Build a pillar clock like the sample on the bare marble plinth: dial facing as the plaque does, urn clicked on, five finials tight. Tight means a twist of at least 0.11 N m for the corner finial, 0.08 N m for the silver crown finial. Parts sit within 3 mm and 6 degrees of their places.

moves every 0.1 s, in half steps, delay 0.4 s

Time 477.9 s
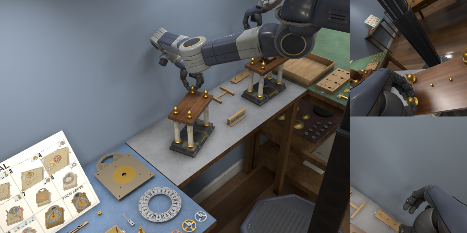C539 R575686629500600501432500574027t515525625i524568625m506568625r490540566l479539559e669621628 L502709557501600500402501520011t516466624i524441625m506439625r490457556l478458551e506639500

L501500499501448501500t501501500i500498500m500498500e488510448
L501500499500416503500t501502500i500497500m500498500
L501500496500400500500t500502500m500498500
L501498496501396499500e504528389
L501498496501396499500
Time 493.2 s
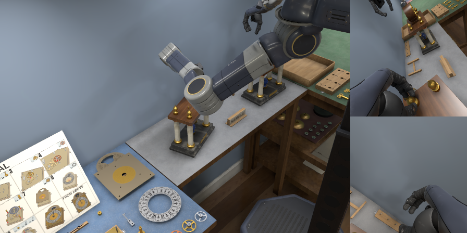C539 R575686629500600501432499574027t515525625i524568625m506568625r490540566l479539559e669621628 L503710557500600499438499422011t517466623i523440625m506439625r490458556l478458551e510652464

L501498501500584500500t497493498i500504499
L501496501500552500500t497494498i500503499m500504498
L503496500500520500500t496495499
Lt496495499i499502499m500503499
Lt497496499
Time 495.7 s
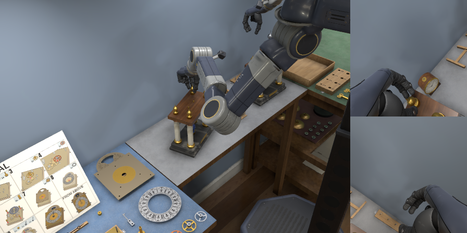C539 R575686629500600501432500574027t515525625i524568625m506568625r490540566l479539559e669621628 L503710557501600500550500414021t514471624i524435625m507435625r490461563l478460558e521665455

L501502496496446502500r500499501
L503502494497480500500r500500501
L503502494
hold
hold
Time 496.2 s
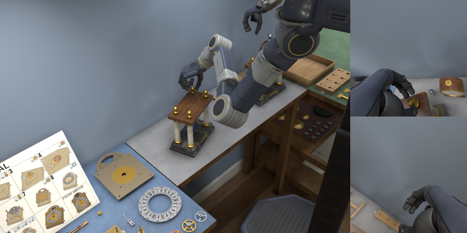C539 R575686630500600501432500574027t515525625i524568625m506568625r490540566l479539559e669621628 L503709558500600501598500480021t514471624i524435625m507435625r490460565l479461559e530676473

hold
L500500497500502500500t501499500m500501500
L500500497500506500500t501495499i499502500m499503499r500500499l500500499
L503500497500512500500t500497500i500503500m500504500r500499500l500500499
L501500496500524500500t500497499i500502499m500502499
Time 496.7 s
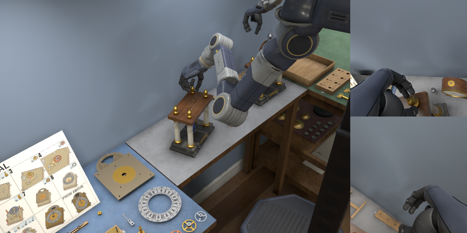C539 R575686629500600501432499574027t515525625i524568625m506568625r490540566l479539559e669621628 L503710557500600500599500484021t514471624i524435625m507435625r490460566l479461560e530677476

L500500497500556500500t501492498i499503499m500503499r500500498l500500498e492490449
L500500497501588499500t501487496i499505498m499505497r500500497l501500497
L500498494501602499500t501487496e473460420
L497498494500602500500t500488496i500504499m500506498r500500497l501499497
L497498497500596500500r500500497
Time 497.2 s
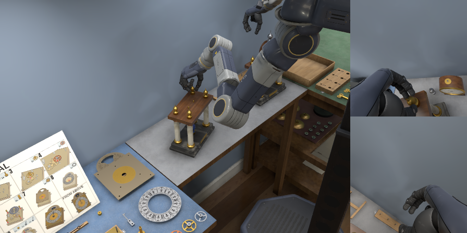C539 R575686630500600501432500574027t515525625i524568625m506568625r490540566l479539559e669621628 L503710557500600499595500468015t515468624i524438625m507438625r490459566l479461559e530677473

L497498497501590499500t498489497i499505499l500500498
L497498497501586499500r500500497l500500498
L497498497501584499500i499504499l500500498
L497498497501584499500
L497498497501590499500t497489496r500499498l500499498
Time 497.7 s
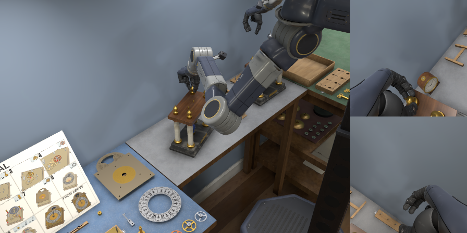C539 R575686629500600501432499574027t515525625i524568625m506568625r490540566l479539559e669620628 L503710557500600498532498405011t517465623i524440624m506439624r490460561l479460555e522665456

L497498500501598499500
L497498500501602499500
L500498500501604499500t497490497r499499499l500499499e472464602
L500498500501604499500
L501498501500604500500
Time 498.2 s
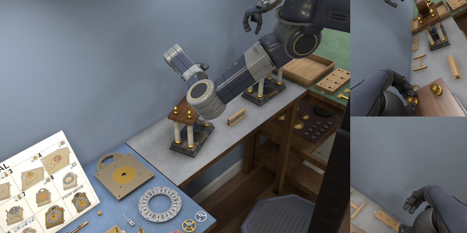C539 R575686629500600501432499574027t515525625i524568625m506568625r490540566l479539559e669621628 L503710557500600499452499412011t517465624i523439625m506438625r490459558l479460552e511654461

L501496501500596500500r500498499e503460612
L503496500500582500500
L503496500499550499500
Lt497491497
Lt497492497i500503499m500505498
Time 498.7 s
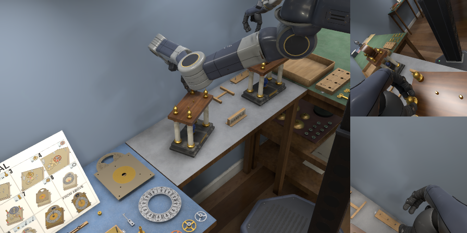C539 R574686629500600501432500574027t515525625i524568625m506568625r490540566l479539559e669621628 L502710557500600500400500490011t516465624i523440625m506438625r490458556l478458551e506646487

hold
L503496500500498500500t498494498i500502499m500504498
L503498500500488500500t500498500i499501500m500501500
L504498498501474501500t500501500i500499500m500499500
L503498497501442501500t500502500i500498500m500498500
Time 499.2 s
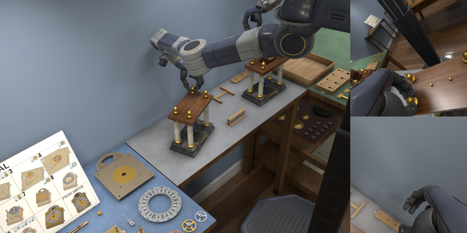C539 R575686629500600501432500574027t515525625i524568625m506568625r490540566l479539559e669620628 L502710557501600500402501520012t516466624i524440625m506438625r490457556l478458550e507641500

L501500496500412500500i500497500m500498500e492528408
L501500496500398500500t500501500m500499500
L501500496500396500500e512534392
L501498496500396500500i500501500
L503498497501398501500t500502500i500501500r500502502l500501502
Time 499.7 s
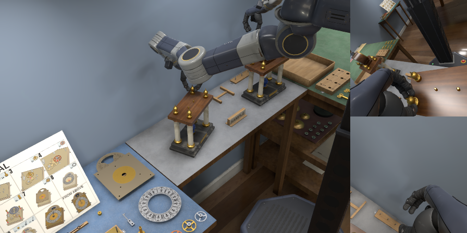C539 R575686630500600501432500574027t515525625i524568625m506568625r490540566l479539559e669620628 L503710557500600500401500487016t516468624i524438625m506436625r490457556l478458550e506644492

L503500497501402501500i500500501r500502504l501502502e528524422
L503500497500408500500i500499500r500502502e534532442
L503500500500412500500i499500500r500500502l500500502
L503498500500412500500i500501499e537540480
L501498499500412500500i500501500m500499500l500500501
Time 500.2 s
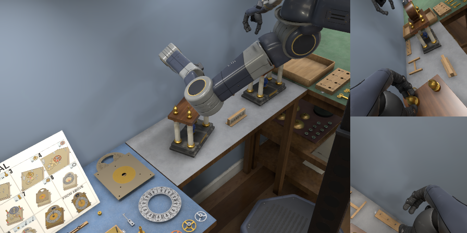C539 R575686629500600501432499574027t515525625i524568625m506568625r490540566l479539559e669620628 L503710557500600499455499410018t516469624i524437625m507436625r490458557l478459551e510653464

L501500499501406501500i501499500r500500502l501501503
L501500499500402503500t500501500l501501504
L501500499499398501500r500500502
L501500499497398500500r500500502l500500503e526540578
L501502499497406500500r500500502
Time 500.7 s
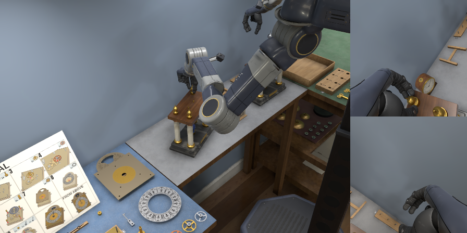C539 R574686629500600501432500574027t515525625i524568625m506568625r490540566l479539559e669620628 L503710557501600500538499407019t516470624i523437625m507435625r490458560l478460554e520663455

L500502497499424501500r500500502l500500502
L501502496499458501500r500500502
L503500494497486500500
Lr500501501
L501500496r500501501
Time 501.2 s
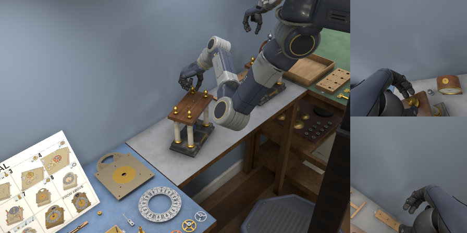C539 R575686630500600501432500574027t515525625i524568625m506568625r490540566l479539559e669621628 L503710558500600501596500473021t515471624i524436625m507435625r490459563l479461559e531677471

Lt500496500i500504500m500504500r500501501
L501502499500502500500t500497500i499501500m500502500
L501502499500506500500t499501500m500501500
L500500497500514500500t500499500i499500500m500501500e494496486
L500498497500532500500t500493498i500503499m500503499r500500499l500500499
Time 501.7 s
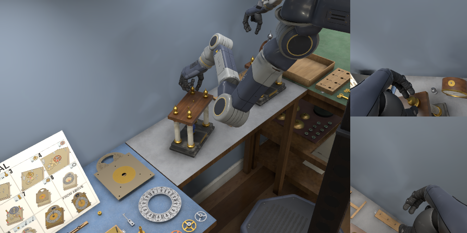C539 R575686629500600501432499574027t515525625i524568625m506568625r490540566l479539559e669621628 L503710557500600500599500485021t515471624i524436625m507435625r490459565l479461560e531677476

L501498496500564500500t501487497i500506499m499506498r500500497l501500497e495490444
L501500496500592500500t501486495i500507498m499506497
L500498494501602499500t501487496m500506498r500500497l501499497e470460423
L498498496501602499500t500488496i499506498m500506498r500500497l501500497
L498500496501598499500l500500498
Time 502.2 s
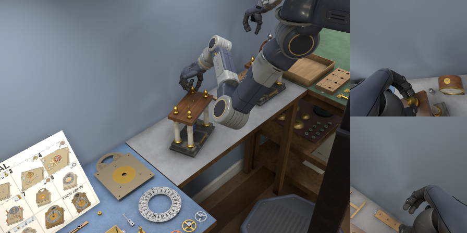C539 R575686630500600501432500574027t515525625i524568625m506568625r490540566l479539559e669621628 L503710557500600499594500465014t515468624i523439624m506439625r490460565l478461559e531677472

L498500496501592499500r500500497l500500498
L498498496501588499500t498489497l500500498
L497498497501586499500r500499497l500499498
L499498499501590499500
L499498499501594499500
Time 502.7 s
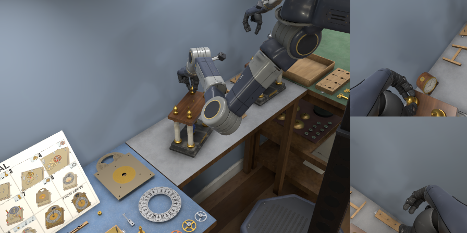C539 R575686629500600501432500574027t515525625i524568625m506568625r490540566l479539559e669621628 L503710557500600499528499404010t517465623i524440624m506440624r490460561l479461555e522665455

L499498499501600499500t498491497i499505499r499499499l500499499
L499498499500604500500t498492497m500505498e470466595
L501498499500604500500t497493497l500499499
L501498499500604500500t497494498i499504499m500504499r500499499l500499499
L501498499500600497500e497460616
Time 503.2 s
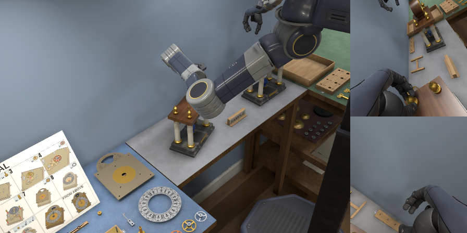C539 R575686629500600501432499574027t515525625i524568625m506568625r490540566l479539559e669621628 L503710557500600499446499416010t517465624i524440625m506439625r490459557l479460552e511654462

L501498499499592499500t498493498m500505498r500499499
L501498499500570500500
L501498499500536500500
hold
hold
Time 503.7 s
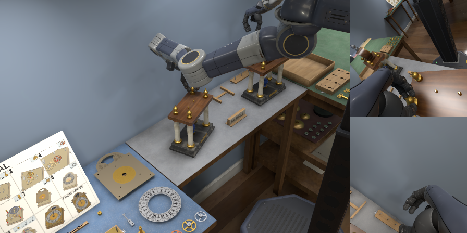C539 R575686629500600501432500574027t515525625i524568625m506568625r490540566l479539559e669621628 L502710557500600500400500496011t515466623i524440625m506439625r490458556l478458551e506645489

Lt499495499i499502499m501503499
Lt498497499
Lm500502499r500500501
L503496497l501501501
Lt499496499m500503499
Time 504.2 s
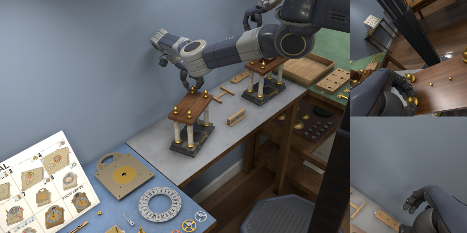C539 R575686629500600501432499574027t515525625i524568625m506568625r490540566l479539559e669620628 L502710557500600500402500520011t515466624i524440625m506439625r490457556l478458551e508642499

Lt499494498i500503499m500504499
Lt500491497i499504498m500505498
Lt499494498i499503499m500504498r500499499l500499499
L501496499500498500500m500503499
L501496499500490500500t500498500i500501500m500501500r500500499l500500499
L503498497500476500500t500501500i501500500m500499500r500501501l500501501
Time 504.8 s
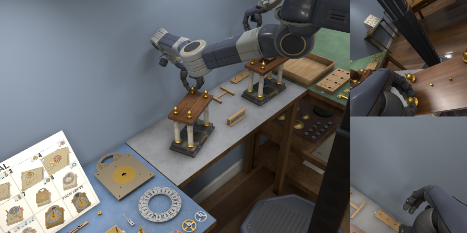C539 R575686629500600501432500574027t515525625i524568625m506568625r490540566l479539559e669620628 L503710557500600500402500520012t515466624i523440625m506439625r490458557l479459552e507642499

L503498497500444500500t500502500i500498500m500498500e491514445
L501500496500414500500t500502500m500498500
L500500494500400500500i500498500m500498500e501534392
L501498496501396501500
L504498496501396501500e521534394
L503500497500398500500
